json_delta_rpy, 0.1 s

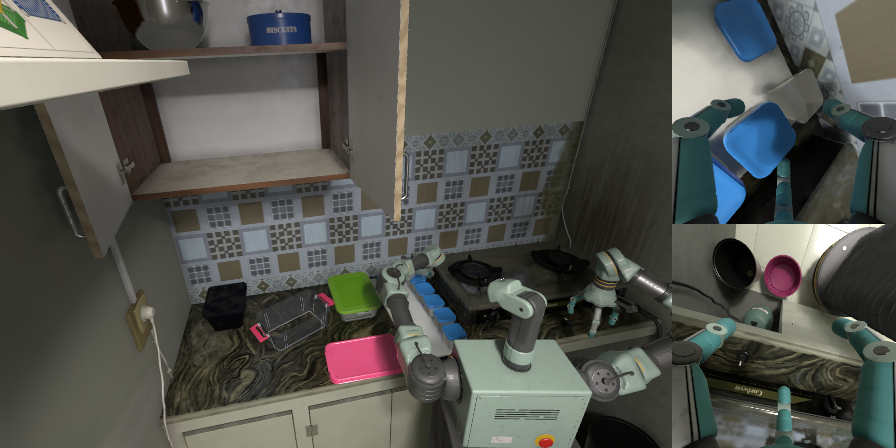R 325 -401 1014, 0 0 -100, 0 100 0, 118, tips 0 -67 147, 58 34 146, -58 34 146. L 750 124 941, 63 17 -76, 72 23 65, 99, tips 0 57 147, 50 -28 147, -50 -29 147. Base. Camera -636 398 1864, 90 6 -43, 4 -100 -4

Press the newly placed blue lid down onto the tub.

{"left": {"position": {"x": 0.1, "y": -0.2, "z": 10.7}, "grip": 0.70}}
